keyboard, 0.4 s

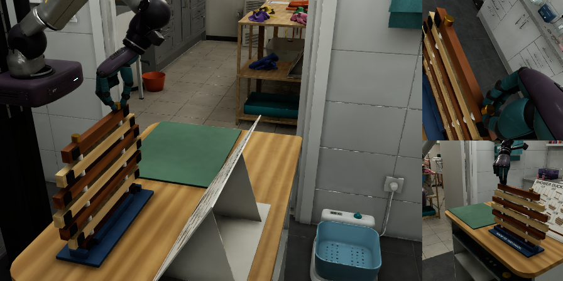R -233 391 1016, 0 100 -1, -92 0 -39, 9, tips 15 34 124, 24 58 126, 6 58 125, -11 43 56, -22 41 51. Base. Camera 689, 0 44 90, 100 0 0

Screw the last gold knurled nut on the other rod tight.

> e4 x9
